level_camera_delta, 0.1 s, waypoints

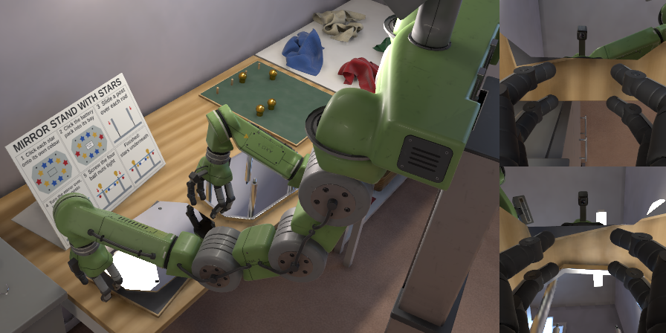R -20 1107 1167, -11 99 -11, -77 -1 64, 52, tips 18 -34 147, 18 34 147, -18 34 147, -18 -34 147. L -252 1110 892, 10 99 14, 77 1 -64, 51, tips 18 34 147, 18 -34 147, -18 -33 147, -18 34 147. Base. Camera 1172, 5 64 77, 100 -8 0

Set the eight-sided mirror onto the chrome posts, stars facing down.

R500514500500499501499t500500500i500500500m500500500r500499500 L500514501500500501500t500500500i500500500m500500500r500500500 B500501500
